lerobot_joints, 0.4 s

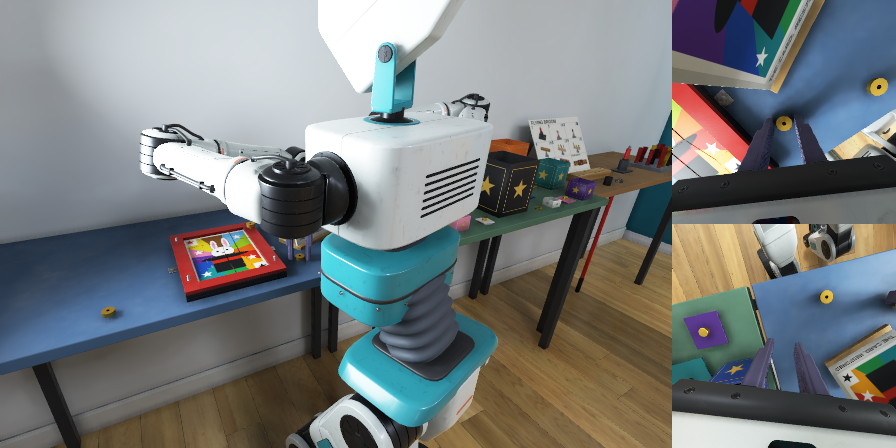R joints 114 67 -108 141 -81 86 -71, 290 -240 911, 0 0 -100, 59 81 0, 34. L joints 94 14 -101 112 -91 79 52, 338 3 837, 0 0 -100, -71 -70 0, 34. Torso joints 314. Base. Camera -342 532 1323, 65 -63 -42, -69 -72 3
{"right_j1.pos": 114.4, "right_j2.pos": 66.9, "right_j3.pos": -108.1, "right_j4.pos": 140.9, "right_j5.pos": -80.6, "right_j6.pos": 85.6, "right_j7.pos": -71.5, "right_grip.pos": 27, "left_j1.pos": 93.7, "left_j2.pos": 14.4, "left_j3.pos": -101.4, "left_j4.pos": 111.8, "left_j5.pos": -90.5, "left_j6.pos": 78.7, "left_j7.pos": 51.9, "left_grip.pos": 27, "t1.pos": 313.5, "forward.pos": 0.0, "left.pos": 0.0, "turn_left.pos": 0.0}

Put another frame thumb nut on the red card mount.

{"right_j1.pos": 114.4, "right_j2.pos": 66.9, "right_j3.pos": -108.1, "right_j4.pos": 140.9, "right_j5.pos": -80.6, "right_j6.pos": 85.6, "right_j7.pos": -71.5, "right_grip.pos": 27, "left_j1.pos": 93.7, "left_j2.pos": 14.4, "left_j3.pos": -101.4, "left_j4.pos": 111.8, "left_j5.pos": -90.5, "left_j6.pos": 78.7, "left_j7.pos": 51.9, "left_grip.pos": 14, "t1.pos": 313.5, "forward.pos": 0.0, "left.pos": 0.0, "turn_left.pos": 0.0}
